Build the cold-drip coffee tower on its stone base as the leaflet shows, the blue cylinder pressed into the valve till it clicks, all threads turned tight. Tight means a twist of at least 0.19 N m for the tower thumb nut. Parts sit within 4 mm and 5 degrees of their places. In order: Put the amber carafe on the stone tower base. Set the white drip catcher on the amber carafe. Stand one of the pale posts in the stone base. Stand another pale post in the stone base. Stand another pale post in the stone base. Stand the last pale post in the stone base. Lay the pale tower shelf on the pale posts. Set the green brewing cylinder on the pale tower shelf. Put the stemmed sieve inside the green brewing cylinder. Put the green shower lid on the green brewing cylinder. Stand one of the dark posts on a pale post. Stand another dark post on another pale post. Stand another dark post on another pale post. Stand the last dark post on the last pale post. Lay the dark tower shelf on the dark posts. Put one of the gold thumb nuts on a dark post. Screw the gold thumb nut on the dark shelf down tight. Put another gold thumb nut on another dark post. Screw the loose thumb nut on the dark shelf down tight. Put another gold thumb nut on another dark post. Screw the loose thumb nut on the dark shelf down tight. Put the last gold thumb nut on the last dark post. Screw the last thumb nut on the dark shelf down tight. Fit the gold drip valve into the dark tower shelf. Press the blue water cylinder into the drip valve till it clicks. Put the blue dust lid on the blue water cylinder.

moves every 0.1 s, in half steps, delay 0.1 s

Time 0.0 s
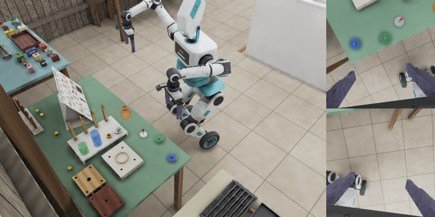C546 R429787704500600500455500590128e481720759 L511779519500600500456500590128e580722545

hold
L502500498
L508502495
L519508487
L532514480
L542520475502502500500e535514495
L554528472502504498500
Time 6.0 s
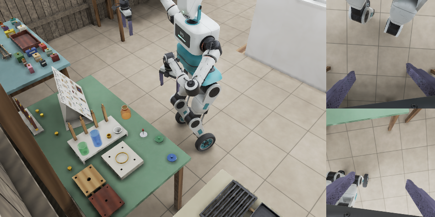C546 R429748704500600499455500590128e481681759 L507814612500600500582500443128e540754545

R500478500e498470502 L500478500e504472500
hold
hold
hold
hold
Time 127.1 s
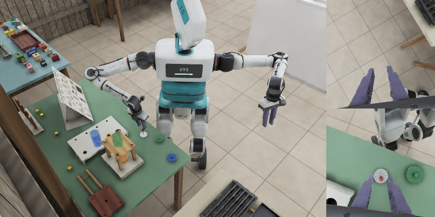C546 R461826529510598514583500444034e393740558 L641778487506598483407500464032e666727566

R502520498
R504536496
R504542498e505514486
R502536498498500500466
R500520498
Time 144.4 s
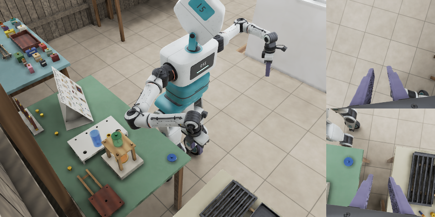C546 R538765439514598513569500428038e464727457 L672778600516598494463500407032e631727671

B462500500
B453500500
B446500500
B441500500
B437500500
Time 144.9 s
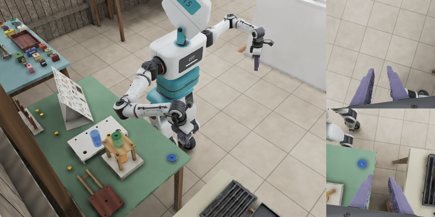C546 R521765456514598513569500427038e449727473 L655778617516598494462500407032e617726687

R500500500 B435500499
B434500499
B435500500
B439500500
B444500500
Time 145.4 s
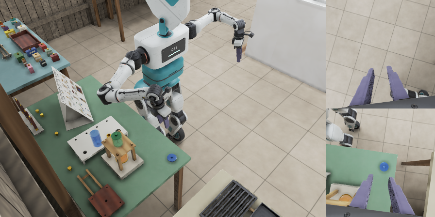C546 R496765483514598513569500427038e425727500 L630778644517598493462500407032e592727713

B450500499
B458500499
B468500500
B478500500
B488500500
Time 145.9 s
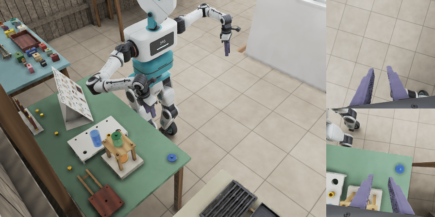C546 R480765500514598513569499427038e407727518 L614778661517598493462500407032e575727732

B497500497
B500500490
B501500479
L498500498 B500500467
B499500457
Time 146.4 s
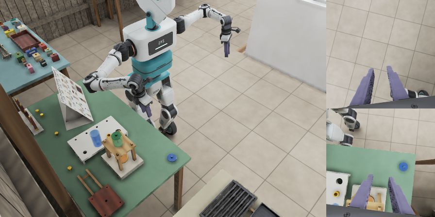C546 R473765501515598512565500424038e401727523 L614778655516598493458500409032e576727730

R498500500 B499500448
B500500440
R498500500 L500500498 B500500433
B500500428
B500500424
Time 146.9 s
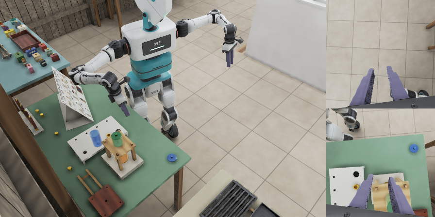C546 R441765504517598509547500412038e378727540 L613778622514598489439500421032e592726706

B500500423
B500500423
B500500425
B500500428
B500500433
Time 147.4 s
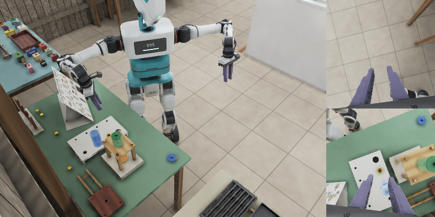C546 R398765520519598503517500401038e348727577 L600778578510598486417500444032e606726661

B500500440
B500500448
B500500458
L502500502 B500500468
R502500500 B500500478
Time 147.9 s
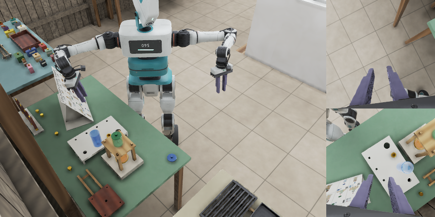C546 R378765534519598499499500400038e339727598 L586778557508598484409500459032e607726638

B500500489
R502500498 L502500502
hold
L500500500
hold
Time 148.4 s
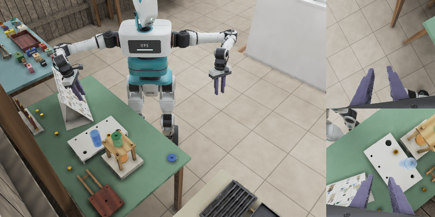C546 R375765537519598499496500400038e337727603 L584778554507598484408500462032e607727633

hold
hold
R486482501500510502500
R464466501502522504500
R426478502501544508500
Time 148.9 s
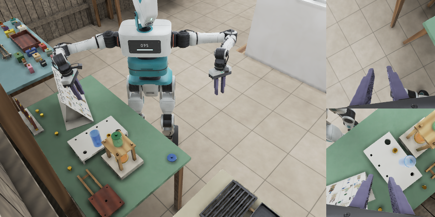C546 R373762537518598498491500400038e337726603 L584778554507598484408500462032e607726633

R394498502501566510500
R375506504501576512500
R371506504499576512500
R373508504495576510500
R373512504493578510500
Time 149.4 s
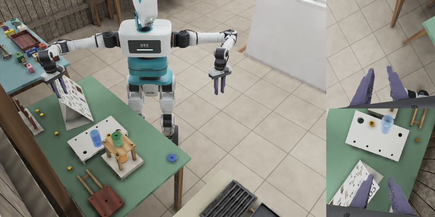C546 R343762538506599491434497425038e334725612 L584778554507598484408500462032e607726633

R373518504491578509500
R375526504487578507500
R377536503485580507500
R381544503484578505500
R386554501480576504500
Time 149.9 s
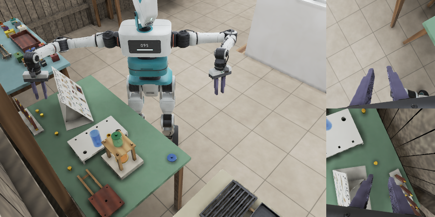C546 R309769539490598482401489491038e332725620 L584778554507598484408500462032e607726633

R389562503478576502500
R394566502476576500500
R398570502474572500500
R414582501476560500500
R434588501480546500500
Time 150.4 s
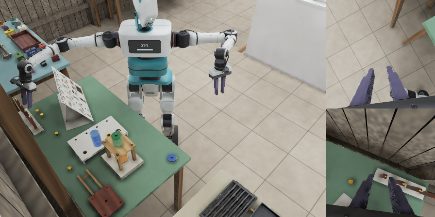C546 R279787540475593474419495559038e332727623 L584778554507598484408500462032e607726633

R464576499488528501500
R488554497494512500500
R498528498
R500510500e500496502
Re500492502
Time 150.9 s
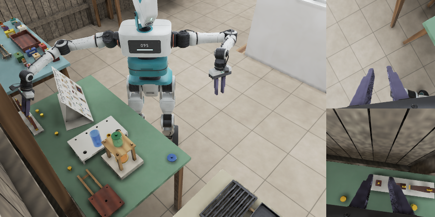C546 R272801540471592472432501573038e332731622 L584778554507598484408500462032e607726633

hold
hold
hold
hold
R502522496500500502500
R504544494
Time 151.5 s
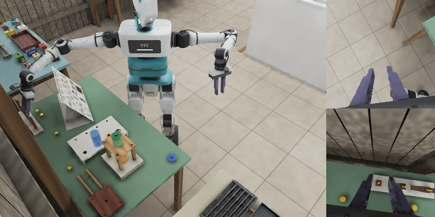C546 R272802540471591472431500573038e332730622 L584778554507598484408500462032e607726633

R504560496
R500570500
R500574500
R500570500
R500558500
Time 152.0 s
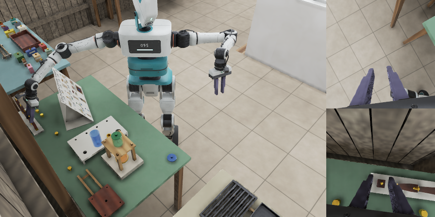C546 R273820539470591472431500573038e333735618 L584778554507598484408500462032e607726633

R500542502500498500462
R500520502
hold
R500500500
hold
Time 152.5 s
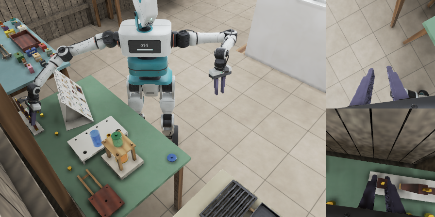C546 R273827539471591472431500572017e335739615 L584778554507598484408500462032e607726633

hold
R500496500
R500478500
R500456500
R502428498500498500500
R510412495500494500500
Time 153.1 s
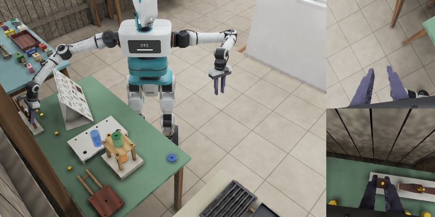C546 R273818539470591472430500572017e333735618 L584778554507598484408500462032e607726633

R548428478504482498500
R589454459508470497500
R608472450508466497500
R612476451506466496500
R614476449506464494500e503498482
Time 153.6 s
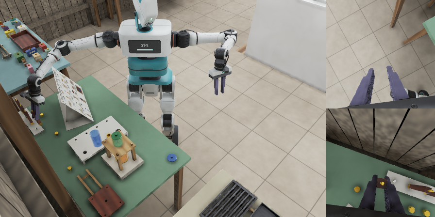C546 R295805529479593470415498552017e333731620 L584778554507598484408500462032e607726633

R612478449506464494500e504496470
R612478449504464496500e506500468
R614476451504464496500
R612476453504464496500
R610476448502464496500
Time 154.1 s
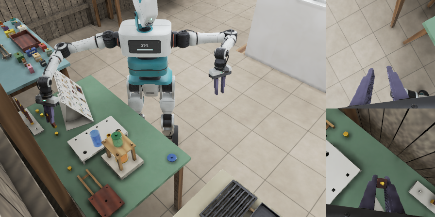C546 R327798516492595470402499520017e335732611 L584778554507598484408500462032e607727633

R612476449500464498500
R612474449500464498500
R612476451498464496500
R612476451498464496500
R612476451498464498500e533498440
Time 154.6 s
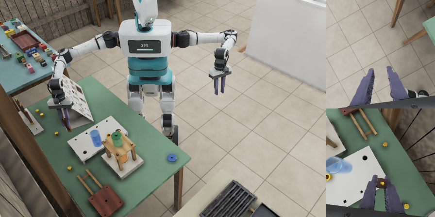C546 R354792503504595469401501489017e339734600 L584778554507598484408500462032e607727633

R612476451496464498500e537494437
R612474451494464496500e539496443
R610474450494466496500
R610474450494466498500
R612474451492464497500
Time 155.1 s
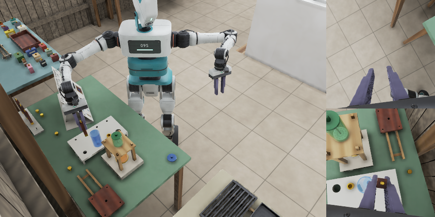C546 R388784488518594470412502453017e353733579 L584778554507598484408500462032e607727633

R608476450492466497500
R600476454492470497500
R579482466492476497500
R552488478494484500500
R525492488496492500500
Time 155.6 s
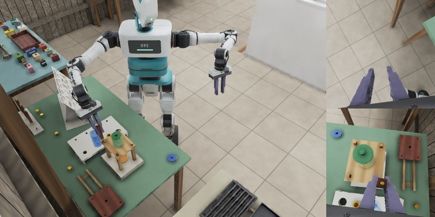C546 R412779478527592470427500432017e368732567 L584778554507598484408500462032e607727633

hold
hold
hold
hold
R500502500
R500506502500498500500
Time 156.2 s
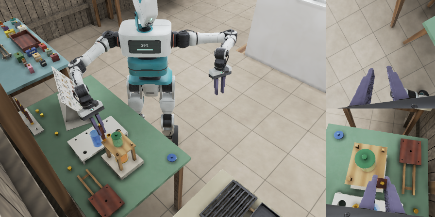C546 R413779477528591470427500431017e369732567 L584778554507598484408500462032e607727633

R500512502
R500514500e496498504
R500510500e498500502
hold
hold
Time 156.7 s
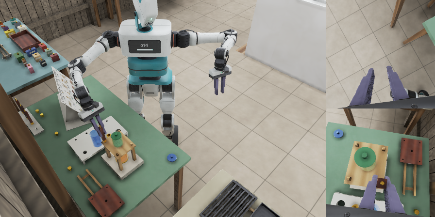C546 R413782478528591470428499431017e368732567 L584778554507598484408500462032e607726633

hold
hold
hold
R500498500
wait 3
R500510500
R500518500
R500514500
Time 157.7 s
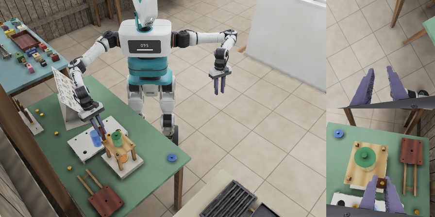C546 R413782478528591470428499431017e368733567 L584778554507598484408500462032e607726633

R498506500500500500515
hold
hold
hold
R500494500
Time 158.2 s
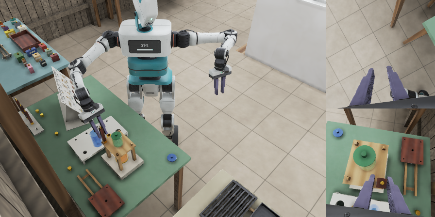C546 R413784477528591470428500431032e368734568 L584778554507598484408500462032e607726633

R500470500
R502442500
R502420500
R500406500
R496400502502504500500e513442493
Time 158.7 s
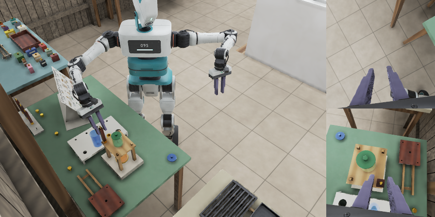C546 R413773478528591470428499431032e369729567 L584778554507598484408500462032e607726633

R485406507502508500500
R446454524502518502500
R406506545504528504500
R385534555504534504500
R385538555504534504500
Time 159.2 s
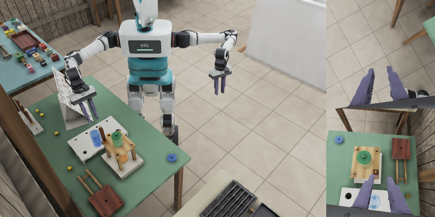C546 R398758484521592468417499444032e358723575 L584778554507598484408500462032e607727633

R389536556504532504500e432512569
R389534556504532504500
R387536555502534504500
R387536555500534504503
R389536556500532504500
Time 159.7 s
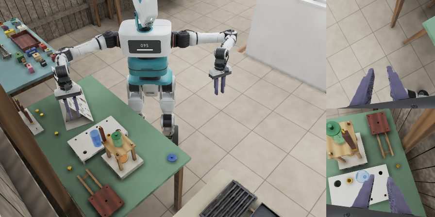C546 R370767498508593465405496470032e344726591 L584778554507598484408500462032e607727633

R387534555500532504500
R387534555498534504500
R387534555498534504500
R389534556496532502500
R387534555494532502500
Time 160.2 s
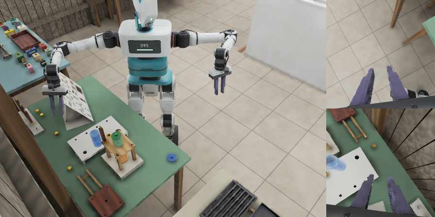C546 R339776513493592463400493501035e334728612 L584778554507598484408500462032e607727633

R387534555494534504500
R387534555494534504500
R387534555492532503500
R387532555492532503500
R389532556490532503500
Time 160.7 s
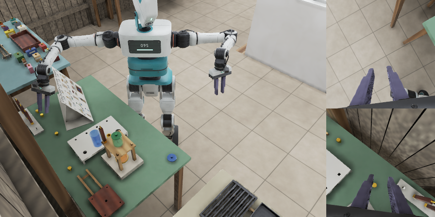C546 R308786528479590461406492532035e331725630 L584778554507598484408500462032e607727633

R389534556490532503503
R387532557488532503500
R389532556488530503500
R391532556488530503500
R398530550488528503500
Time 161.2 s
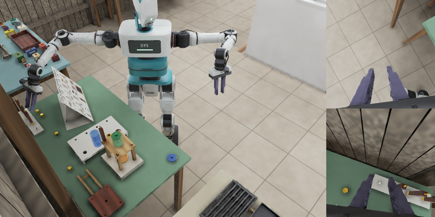C546 R278795544466585460420496560038e332723638 L584778554507598484408500462032e607727633

R421522540490522503500
R448514526492514503500
R475506512496508502500
hold
R500502500
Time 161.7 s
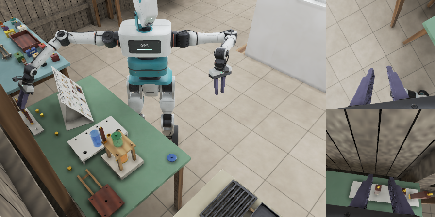C546 R259800553457581460432500573038e331723637 L584778554507598484408500462032e607727633

hold
R500504500
R500522500
R502542500
R500560498
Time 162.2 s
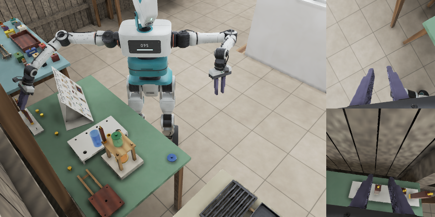C546 R259804553457581460432500573038e331724636 L584778554507598484408500462032e607727633

R500570498
R500574498
R500572500500498502500
R502558500
R502540500500500500462
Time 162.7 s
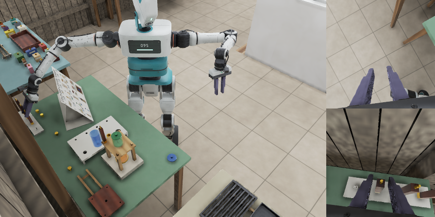C546 R259821553457581460431500573038e332730629 L584778554507598484408500462032e607727633

R500520500
hold
R500500500
R500500500
hold
